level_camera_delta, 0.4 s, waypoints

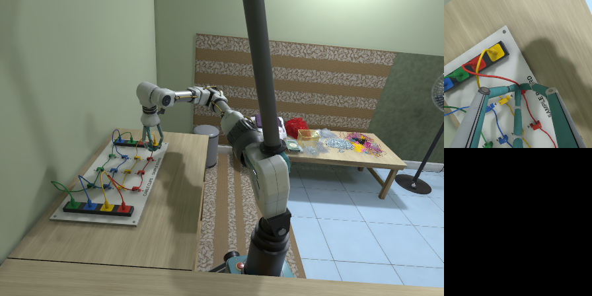R -279 665 1122, -2 99 13, 49 12 -86, 0, tips 0 -4 200, 7 6 202, -5 3 201. Base. Camera 732, 4 49 87, 100 -8 0

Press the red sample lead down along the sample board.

R526539512485509499507t500513495i484489492m515491493 B500500500
